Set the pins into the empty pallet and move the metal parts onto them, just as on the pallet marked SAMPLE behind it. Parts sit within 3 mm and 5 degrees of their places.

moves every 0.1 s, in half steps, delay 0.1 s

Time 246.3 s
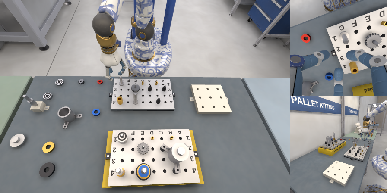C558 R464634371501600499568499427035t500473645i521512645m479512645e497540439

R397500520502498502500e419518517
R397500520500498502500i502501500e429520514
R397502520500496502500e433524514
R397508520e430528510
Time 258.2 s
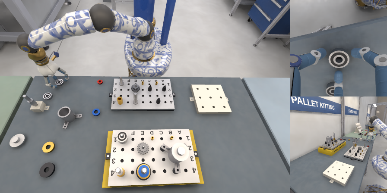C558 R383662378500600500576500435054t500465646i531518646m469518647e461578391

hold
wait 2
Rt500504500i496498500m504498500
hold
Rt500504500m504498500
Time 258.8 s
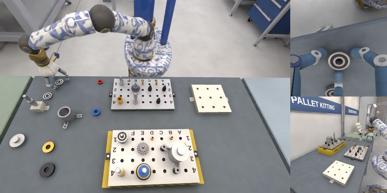C558 R383663378500600500576500435051t500467646i529517646m471517647e460578391

Rt500504500i496498500m504498500
Rt500504500i496498500m504498500
Rt500504500i496498500m504497500
Rt500504500i496498500m504497500
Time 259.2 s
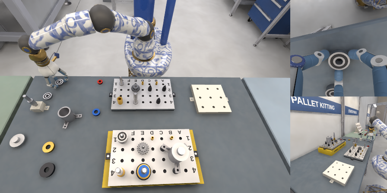C558 R383663378500600500576500435041t500472646i525515646m475514647e460578391

Rt500499500i500499500m501500500
Rt500506498i492495497m509495497
Rt500513495i484490492m517491492
Rt500518493i478488489m522487488
hold
R502490500m520488489
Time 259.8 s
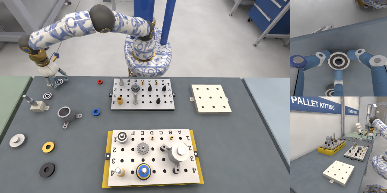C558 R383663378500600500576500435036t500474646i523513646m478513646e460578391

R504472500
R522456499
R550448497
R576450498e570446504
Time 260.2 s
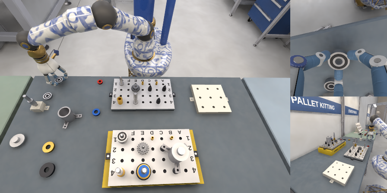C558 R387657378500600500576500435036t500474646i523513646m478513646e463575391

R592456497e585444507
R602464496502498500500e589442517
R608470496e588444527
R608474496e584448533
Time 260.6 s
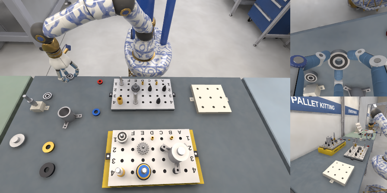C558 R407648377499600500576501435036t500474646i523513646m478513646e480562394

R608474496e581452543
R608474496502498498500e575456554
R608474496e568460562
R608474496e560462573
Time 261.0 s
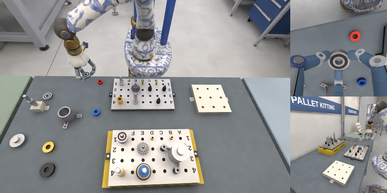C558 R430643376499600500577501436036t500474646i523513646m478513646e499551404

R608476496502498498500e547464585
R600478496e527468591
R590482497
R584484499e443476616
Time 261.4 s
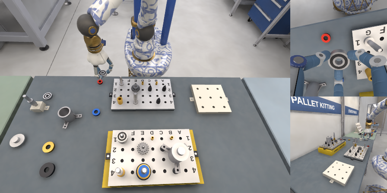C558 R452638376499600500577501436036t500474646i523513646m478513646e509543422

R584492499e391488625
R582500499500498500500e409502585
R564510496
R538518498
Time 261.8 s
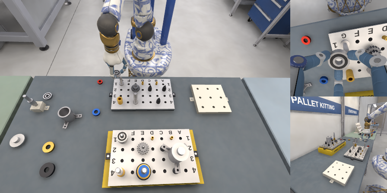C558 R470637375499600500578501437036t500474646i523513646m478513646e493540445

R514514499
hold
hold
R498504500500500498500
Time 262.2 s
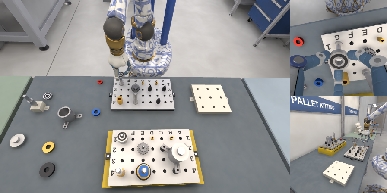C558 R473640375499600501578501437036t500474646i523513646m478513646e493540444

R496508500
R498508500
R500506500
R500508500
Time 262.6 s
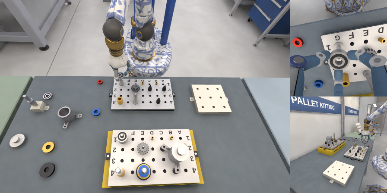C558 R473641375500600501578500437036t500474646i523513646m478513646e495540443

R500512500
R500520500
R500528500
R500536500
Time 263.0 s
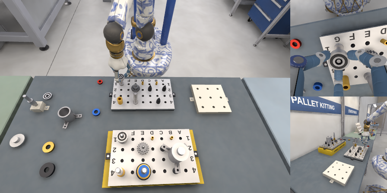C558 R473645375500600501578500437036t500474646i523513646m478513646e499540439

R500540500e564512438
R498536500
R498528500
R498518502
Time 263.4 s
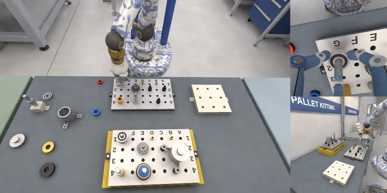C558 R473653375500600501578501437036t500474646i523513646m478513646e512542427

R500510502
hold
hold
R500500500t500512495i485491493m516492493
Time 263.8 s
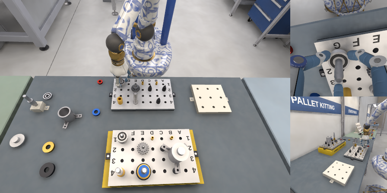C558 R473655375500600500578500437036t500474646i523513646m478513646e513542425

Rt500504498i495497498m506497498
Rt500499500i501500500m499500500
Rt500499500i501501500m499500500
Rt500498500i501501500m499501500
Rt500498500i501501500m498501500
Rt500494500i505503500m495503500
Rt500494500i505503500m494503500
Ri504502500
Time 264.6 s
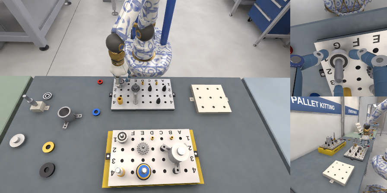C558 R473655375500600500578500437047t500468646i527516646m473515646e513542425

hold
hold
hold
R500484500
R498466500
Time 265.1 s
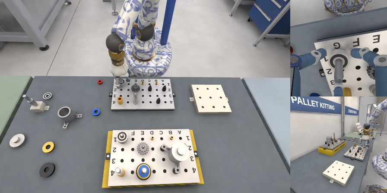C558 R473655375500600500578500437053t500465646i530517646m469517647e513542425

R490444503500500498500
R478432503e411488581
R452434509e414496569
R429448516
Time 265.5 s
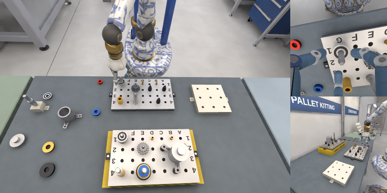C558 R471644375501600500578500437054t500465646i530517646m469517647e501540438

R421472519502502502500
R419492517
R423514513500502502500
R425542514
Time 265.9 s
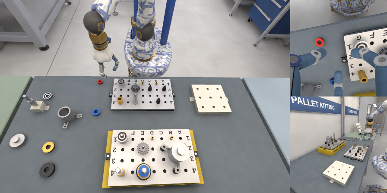C558 R454637379500600500577500437054t500465646i530517646m469517647e505540432

R437562514
R461578510500502502500
R480574505e484526439
R492554502e492520460
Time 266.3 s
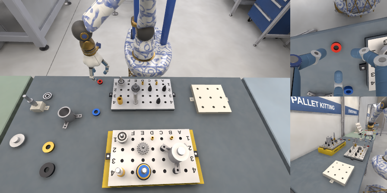C558 R441650381501600501577500436054t500465646i530517646m469517647e504546412

R498530500
R500510500
hold
hold
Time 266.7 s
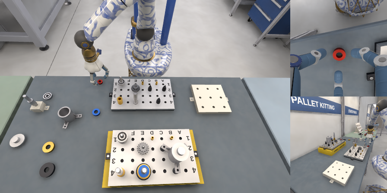C558 R440658382500600500576500435054t500465646i530517646m469517647e502549406

hold
R500514500
R500528498500498498500
R500530498
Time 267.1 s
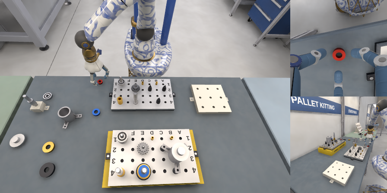C558 R440659382500600500576501435054t500465646i530517646m469517647e502550406

R500522500
R500512500
R500504500
hold
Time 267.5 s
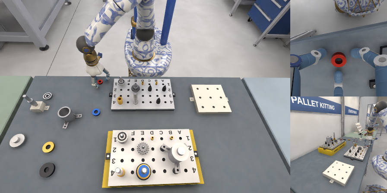C558 R440664381500600500577500436053t500465646i530517646m470517646e500551403

hold
Rt500502500i498499500m502499500
Rt500504500i496498500m504498500
hold
Rt500504500i497498500m504498500
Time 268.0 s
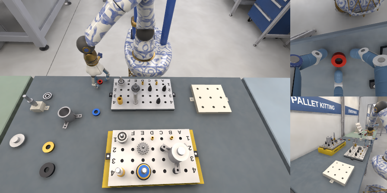C558 R440664381500600500577500436049t500468646i528516646m471516646e500551403

Rt500504500i497498500m504498500
Rt500504500i497498500
Rt500504500i497498500m503498500
Rt500504500i497498500m503498500
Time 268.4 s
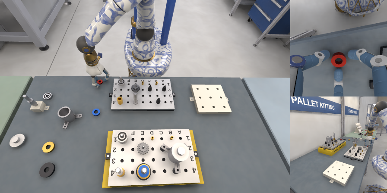C558 R440664381500600500577500436040t500473646i524514646m475514646e500551403

Rt500504500i497498500m503498500
Rt500504500i497498500m503498500
Rt500504500i497498500m503498500
Rt500504500i497498500m503498500
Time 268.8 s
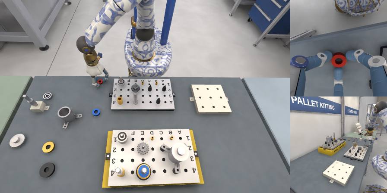C558 R440664381500600500577500436031t500478646i521512646m479512646e500551403

Rt500504500i496498500m503498500
Rt500499500i501500500m504498500
Rt500503499i495497498m504498498
Rt500510496i487493494m512493494
Rt500517492i479489488m519490489
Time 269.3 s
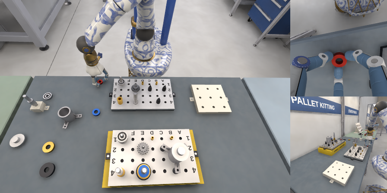C558 R440664381500600500577500436027t500480646i519511646m481510646e500551403

Ri479488488m519489489
R500496500
R502482500
R506464498
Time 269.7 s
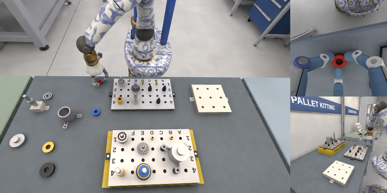C558 R440663381500600500577500436024t500482646i518511646m482510645e500551403

R524446495e530476540
R545432489e540470562
R565430486e537466582
R575436486500498500500e522466597
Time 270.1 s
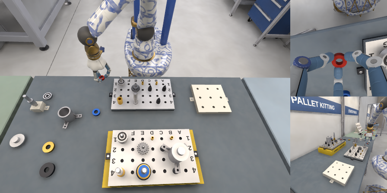C558 R447650380500600500577500436024t500482646i518511646m482510645e506546413

R581446485e485468615
R583456485502498498500e418478633
R575466486e404494608
R565476488500500500500e441504560
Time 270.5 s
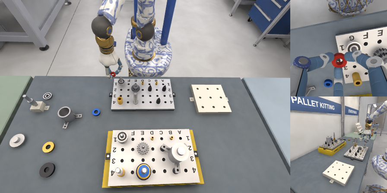C558 R464640377500600500578500437024t500482646i518511646m482510645e501540438

R548496491e485502519
R526512496
R510514499i481487489m520491490
hold
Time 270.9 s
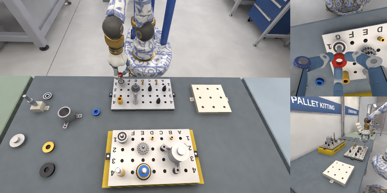C558 R473639375500600500577500437024t500482646i518511646m482510645e494540445

R500500500
hold
hold
R498504500502500500500
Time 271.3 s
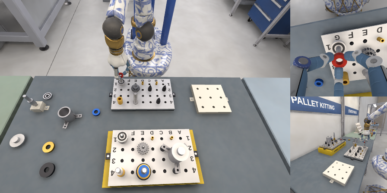C558 R473640375500600500577500437024t500481646i519510646m483511645e494540444

R496508498504500498500i480489489m518489490
R498510498
R500508500
R500510502
